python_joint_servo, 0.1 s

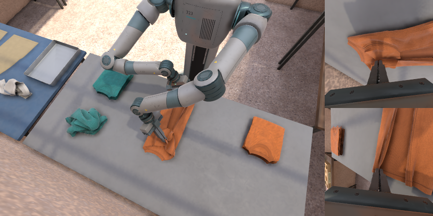R joints 58 30 -88 136 52 -63 103, 358 60 33, 0 60 -80, 0 -80 -60, 3. L joints 94 -9 -124 69 85 -89 -17, 679 17 49, 23 55 -81, -97 14 -18, 3. Torso joints 694. Base. Camera 863 145 979, -35 -21 -91, -39 92 -6
right.servo_j([1.007, 0.529, -1.535, 2.366, 0.899, -1.106, 1.806])
right.gripper.move(0.003)
left.servo_j([1.643, -0.151, -2.164, 1.199, 1.481, -1.546, -0.298])
left.gripper.move(0.003)
torso.move(0.694)
base.move(0.000, 0.000, 0.000)

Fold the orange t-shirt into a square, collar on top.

right.servo_j([0.980, 0.565, -1.543, 2.356, 0.879, -1.026, 1.771])
right.gripper.move(0.006)
left.servo_j([1.565, -0.208, -2.162, 1.100, 1.402, -1.637, -0.321])
left.gripper.move(0.001)
